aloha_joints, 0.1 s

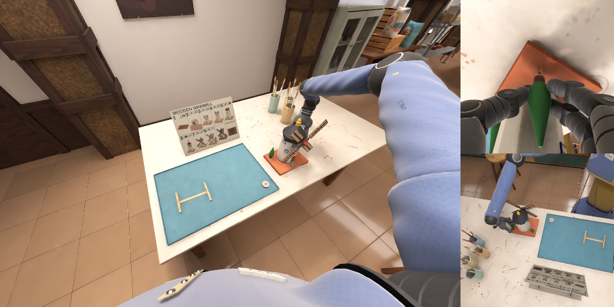R joints 98 31 -141 53 -69 54 -124, 859 -462 86, -34 25 -90, -60 -80 0, 20, tips 0 -21 177, 15 21 178, -15 21 178. Torso joints 722. Base. Head -3 47. Camera 138 -11 777, 68 -3 -74, -5 -100 0
[1.709, 0.534, -2.460, 0.933, -1.206, 0.938, -2.164, 0.13, 0.000, -0.021, 0.177, 0.015, 0.021, 0.178, -0.015, 0.021, 0.178, 0.722, 0.000, 0.000, 0.000, -0.048, 0.821]

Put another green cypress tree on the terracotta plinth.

[1.710, 0.536, -2.456, 0.938, -1.204, 0.929, -2.159, 0.03, 0.000, -0.009, 0.173, 0.015, 0.013, 0.176, -0.015, 0.011, 0.175, 0.722, 0.000, 0.000, 0.000, -0.045, 0.821]
